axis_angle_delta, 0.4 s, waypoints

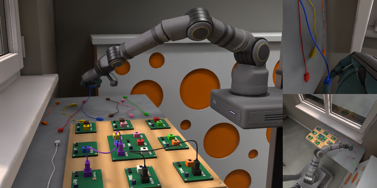R 649 -198 879, -8 -72 -68, 99 -11 0, 3, tips 15 27 90, 15 49 92, 6 38 53. Base. Camera 667 1088 1133, -17 -96 -22, -98 17 -1

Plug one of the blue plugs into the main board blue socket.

position: 0.0 0.0 7.6; rotation: -0.17 0.63 -0.76 0.1; gripper: 0.0; thumb: 0.1 0.3 -0.1; index: 0.1 -0.4 -0.2; middle: 0.0 0.0 0.0
